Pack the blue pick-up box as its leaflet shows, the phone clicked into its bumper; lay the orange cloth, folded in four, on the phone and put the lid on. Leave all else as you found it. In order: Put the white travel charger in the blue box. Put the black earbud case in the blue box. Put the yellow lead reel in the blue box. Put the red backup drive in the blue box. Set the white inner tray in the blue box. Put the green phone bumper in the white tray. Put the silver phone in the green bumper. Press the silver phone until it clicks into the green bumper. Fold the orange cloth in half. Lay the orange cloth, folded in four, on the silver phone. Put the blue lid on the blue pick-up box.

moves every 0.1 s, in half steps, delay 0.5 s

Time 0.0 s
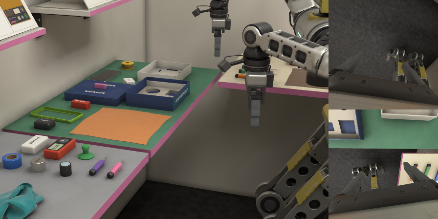C520 R553623747500600500508500600110e612549784 L562627585500600500508500600110e616585539

hold
L499500502
L493502505503496499500
L485504510507490499500
L475508516510484499500
L464510524510478499500
L456512531511472497500
Re500500500 L450512534510468494500e444512511
L446510537508466493500e436502513
Re500500500 L436506538506460494500e430490519
L438508535499460493500e432484524
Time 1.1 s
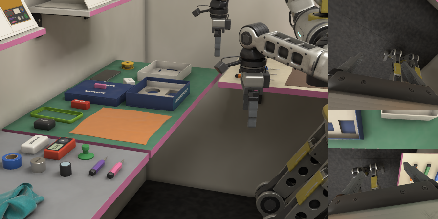C520 R553623747500600500508500600110e612549784 L559628587500600504501496600110e613587539

Re501498498 L442504528496462495500e438476526
L445500522492464498500e444468527
L448496515488464500500e451464528
L455494507487468500500e459466525
L461494501487472502500e470466522
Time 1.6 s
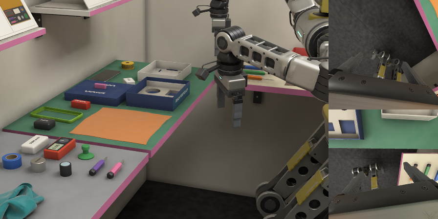C520 R553623747500600500508500600110e612549784 L546631597503599513471489595110e597589542

L470494497491478504500e482472515
L481492497494484503500e490480510
L489496499
hold
L500500500500500500500
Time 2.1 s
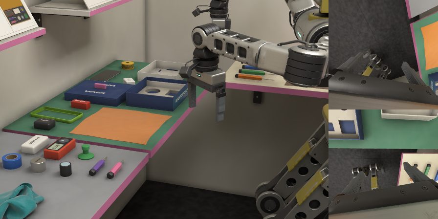C520 R553623747500600500508500600110e612549784 L532630602502600506443496582110e582581549

hold
L500500500
hold
R501502498497500501500
R503504495493502501500
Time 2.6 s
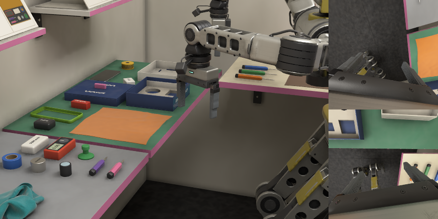C520 R553623747500600500508500600110e612549784 L526629601500600500432500573110e579576552

R506506489488504500500
R508508481484508500500e511506506
R508510477478510502500e515504506
R509510471472512501500e519510511
R510510465467514502500e522518514
R507508458462518502500e525520516
R503504452457522504500e528524520
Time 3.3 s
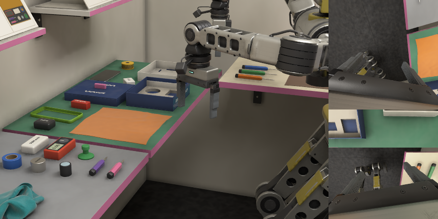C520 R553624746499600494510506599110e613551785 L526629601500600500432500573110e579576552

R501500448454526505500e530530521
R497494446450530505500e532534520
R490486447445534504500e532540520
R483480448443538503500e530544521
R478476452441542500500e527552522
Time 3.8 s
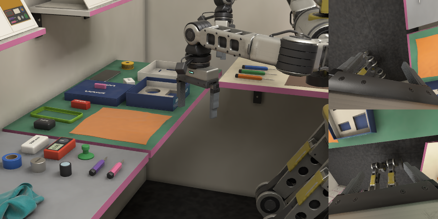C520 R555627736495594465523535591110e618554788 L526629601500600500432500573110e579577552

R474474461440546497500e526556519
R467476468439550494500e523560517
R465480476440554488500e517564514
R464488487441558479500e516566513
R463500493442560468500
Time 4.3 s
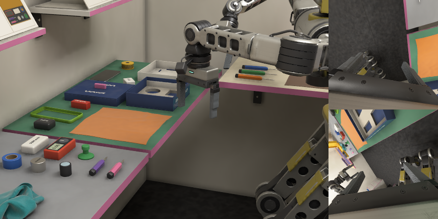C520 R553624722474566430544573553110e626563793 L526629601500600500432500573110e579577552

R462516500438562455500
R460528506433562439500
R461534508427562429500
R461538508424560422500e470558497
R462534507422556421500e462544495
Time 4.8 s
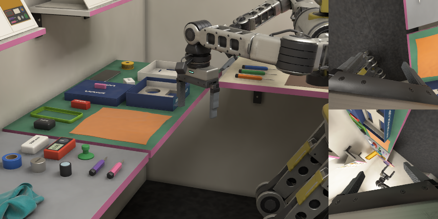C520 R544619715441529425562576481110e632579798 L526629601500600500432500573110e579576552

R462528507419556422500e458536493
R469524503426552428500e460526494
R475522500432548433500e457518490
R481520492435546435500e456510492
R487520486440546435500e451508489
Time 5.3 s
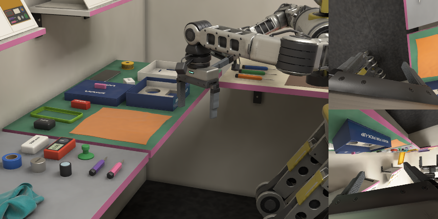C520 R534626717421530446557502418110e628598798 L526629601500600500432500573110e579576552

R493516483444546435500e450506487
R500516479449548436500e449498486
R507516479455548437500e449490486
R511512479461546438500e450486484
R518510480466546441500e452480483
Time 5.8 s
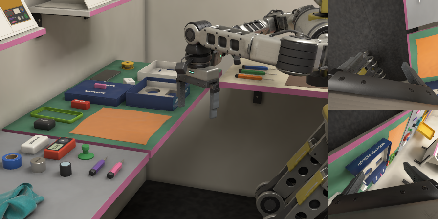C520 R527633716425549456493428432110e616605796 L526629601500600500432500573110e579577552

R522508480474546443500e452476483
R525504484480546446500e457476483
R527500488485546448500e459470482
R530498491492546452500e459464480
R530496496497546455500e464468483
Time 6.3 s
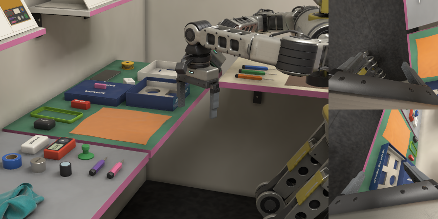C520 R528637711442571460429432483110e603604792 L526629601500600500432500573110e579577552

R530492500500544459500e470468484
R530490503504542463500e473462483 Le500500500
R531490506507540467500e476462482 Le500502500
R527488508509540471500e479466484
R527486510512538474500e480464482
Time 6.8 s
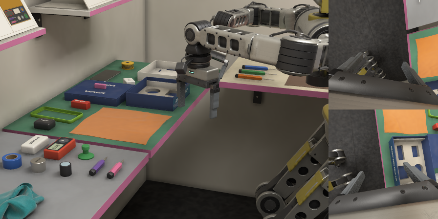C520 R535638707463587467408469523110e591596788 L526629601500600500432500573110e579577552

R525486509511534479500e484468484
R522484510511530483500e489470487
R519486511510526485500e491474488
R518488510509524487500e492478489
R514488508510520490500e492478489
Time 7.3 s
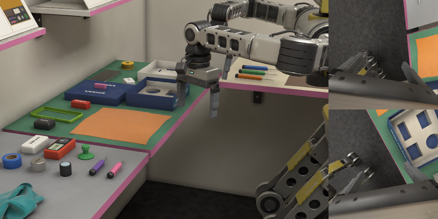C520 R543635708483597481419497558110e584587783 L526629601500600500432500573110e579577552

R511490508509518491500e494480490
R508490507506514494500
R507494504505508496500
R504498502
R502500501
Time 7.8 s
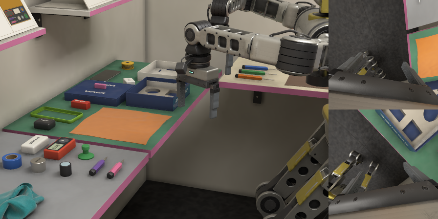C520 R549631711496600495439502579110e581579780 L526629601500600500432500573110e579576552

R500500500500502500500
R500500500
R500500500500500500500
hold
B506500497
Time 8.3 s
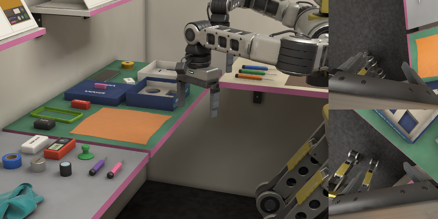C520 R551629712500600500446500584110e580576778 L526629601500600500432500573110e579577552

B517500492
B530500486
B541499481
B551499476
B558498472
B562498470
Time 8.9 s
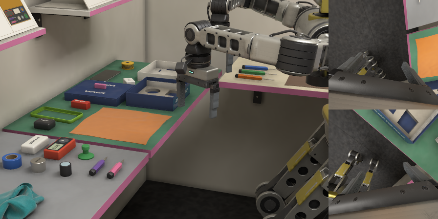C520 R550629713500600500447500585110e580576778 L526629602500600500432500573110e578577552

L499500502 B565498469
B565499469
B562499470
B557498473
B550498476
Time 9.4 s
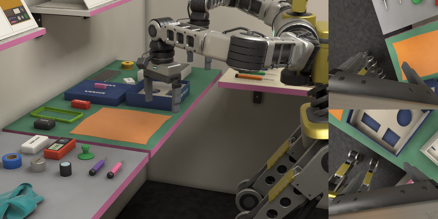C520 R531629722500600500454500589110e566576785 L498629613500600500438500578110e547577560

B541499480
B531500485
L502500496 B519500491
hold
hold
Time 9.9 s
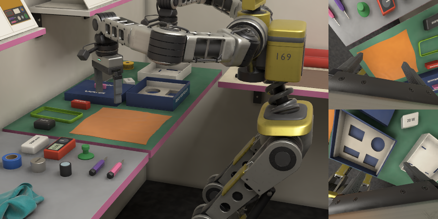C520 R504629738500600500464500593110e546576797 L459629634500600500447500585110e502576575

L503498499
hold
hold
hold
R497500501500500500466 L497502501500500500472
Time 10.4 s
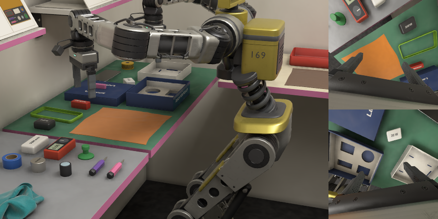C520 R493629746500600500468500595110e538576803 L443629644500600500451500587110e483577584

R485498506 L477512504
R471502512 L454526505
R455524519502500505500 L434538508
R444550524502500508500 L425542509
R441566525502500508500 L419544511
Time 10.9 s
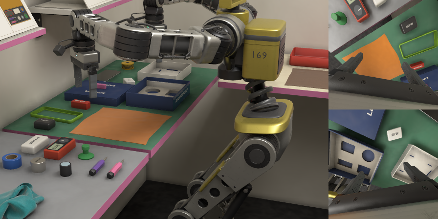C520 R494629746500600500468500595110e538576803 L444629643500600500451500587110e484577583

R444568524502500505500 L419544511
R446552520500500500500 L427540508
R448532515499500497500 L439534508
R461518508498502495500e474502481 L456524506
R477510505497502494500 L473514504e490504522
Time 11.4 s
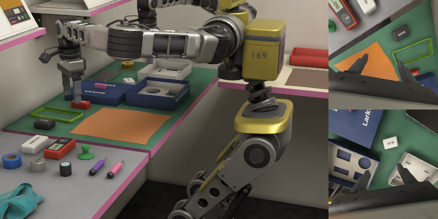C520 R485634750497600501468498595076e536579802 L431636645501600500451500587082e478578590

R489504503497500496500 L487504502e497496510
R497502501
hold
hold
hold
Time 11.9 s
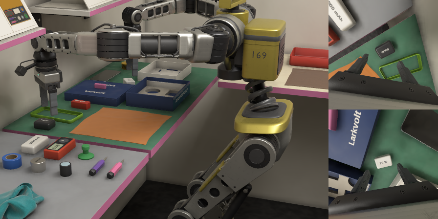C520 R472646754497600501468498595076e529584798 L415646647501600500451500587082e470583603

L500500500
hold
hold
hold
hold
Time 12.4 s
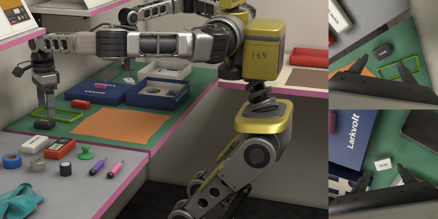C520 R470647755500600500469500595076e528584797 L412647648500600500451500587082e469583605

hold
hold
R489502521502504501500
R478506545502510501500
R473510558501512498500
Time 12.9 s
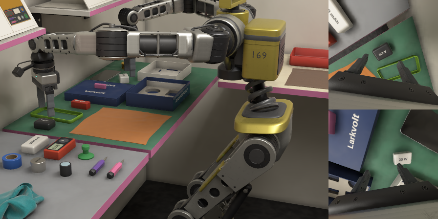C520 R470647755500600500469500595076e528584797 L412647648500600500451500587082e469583605

R471512557500512500500
R477520542500510500500
R488528526
R495532509
R498526504
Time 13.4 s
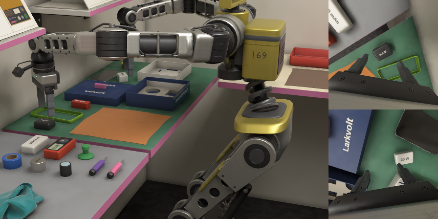C520 R468647759500600500472500596076e528585798 L412647648500600500451500587082e469583605

R500522500
R500522500498500499472
hold
hold
hold
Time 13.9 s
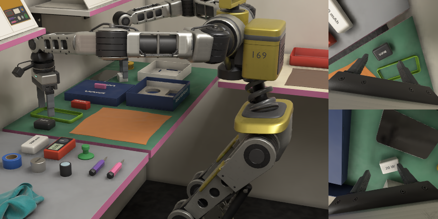C520 R463653769500600500478500598076e528588798 L412647648500600500451500587082e469583605

hold
hold
R503498499
R503478499495498502500
R499466502493494517500
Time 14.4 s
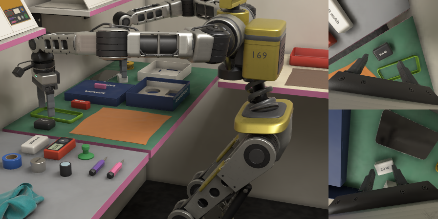C520 R462653769499600502479498598048e528588798 L412647648500600500451500587082e469583605

R499468506491492529500
R496478507492492527500
R497486505495494518528
R497492501497496510500
R499498502
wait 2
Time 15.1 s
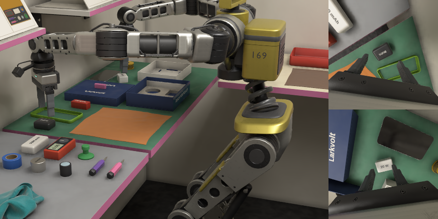C520 R463648769488599498475499597048e534587802 L412647648500600500451500587082e469583605

hold
hold
hold
R498524499e495502497
R496546498
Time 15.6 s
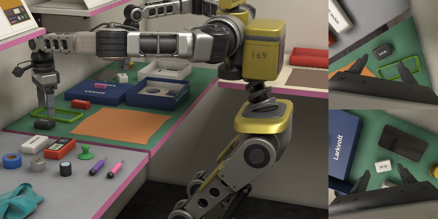C520 R462646770480598495473500596076e538587804 L412647648500600500451500587082e469583605

R496546498
R496532498
R498518499500502500500
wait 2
R500500500500500500472
hold
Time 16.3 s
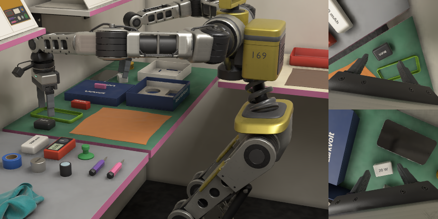C520 R461654770480598495473500596076e537589804 L412647648500600500451500587082e469583605

hold
hold
hold
R500500500500500500495
hold
hold
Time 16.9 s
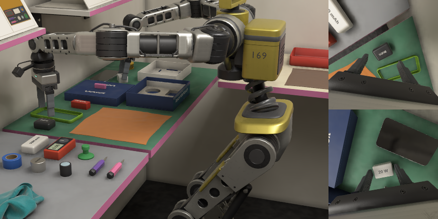C520 R461655770480598495473500596051e537590804 L412647648500600500451500587082e469583605

R502480496
R503462486500504500500
R508460456500512500500
R514468428500520500500
R523472412500524500500e473480483
R528474406500524500500e469474478
R534478405500526500500
R538478405500526500500
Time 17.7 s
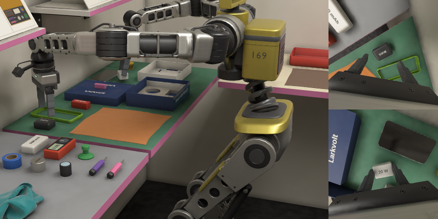C520 R462650768480598495476500597051e537589804 L412647648500600500451500587082e469583605

R542476407500526500500
R545480408498526499500
R546486407498526499500
R545490408500526500500
R542496414500524500500
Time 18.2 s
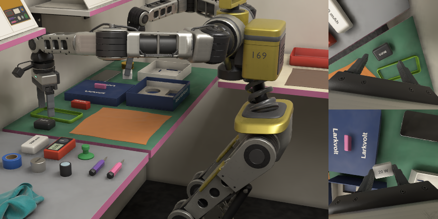C520 R469643744479598500498499600051e529584798 L412647648500600500451500587082e469583605

R538500423498522499500e457488440
R526502444498516499500
R516502466498510499500
R507502483
hold
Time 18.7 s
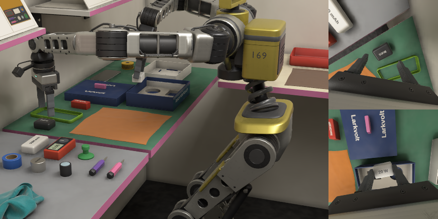C520 R480639721479598505519499598051e516580786 L412647648500600500451500587082e469583605

R500500500
hold
hold
hold
hold
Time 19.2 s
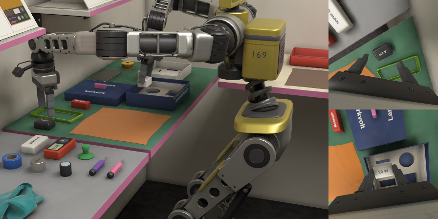C520 R486639708480598507531500595051e509578775 L412647648500600500451500587082e469582605

R497522501
R494544499
R496552500500502500500
R498548499
R500538500
R500526500
R501518498
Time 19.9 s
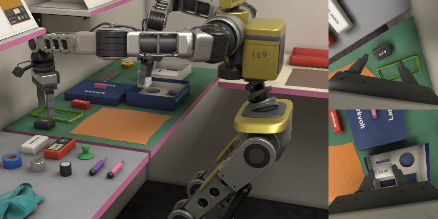C520 R486641708480598506531500595051e509579775 L412647648500600500451500587082e469582605

R501524498
R500524500
hold
hold
hold
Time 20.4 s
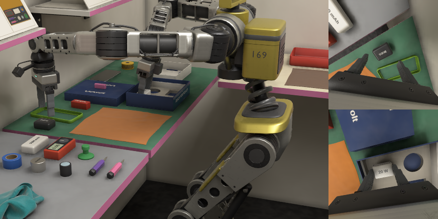C520 R485651708480598507532500595051e508585774 L412647648500600500451500587082e469582605

hold
hold
R497490501
R497466501
R497446501e504462500
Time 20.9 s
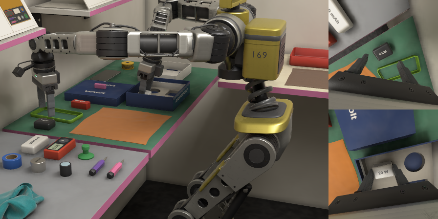C520 R486653708480598507532500595052e508586774 L412647648500600500451500587082e469583605

R502444501
R500454500
R500468500
R500484500
hold
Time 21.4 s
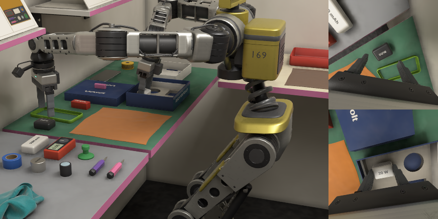C520 R485650708480598506532500595051e508585774 L412647648500600500451500587082e469583605

R500500500
hold
hold
hold
hold
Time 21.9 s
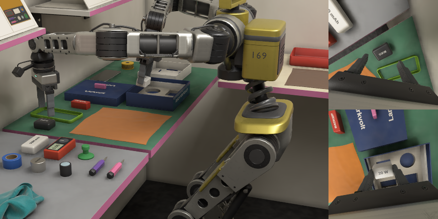C520 R485640708480598506532500595051e509578775 L412647648500600500451500587082e469583605

R500522500500498500500
R501546498
R503554499
R501550498
R500538500
R500526500
R500518500
R500516500
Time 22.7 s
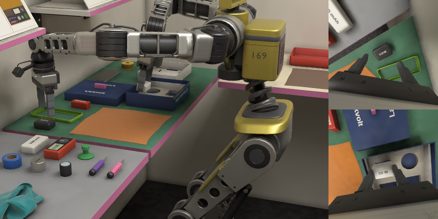C520 R485646708481598506531500595051e508581775 L412647648500600500451500587082e469583605

R500518500
hold
hold
R499512502
hold
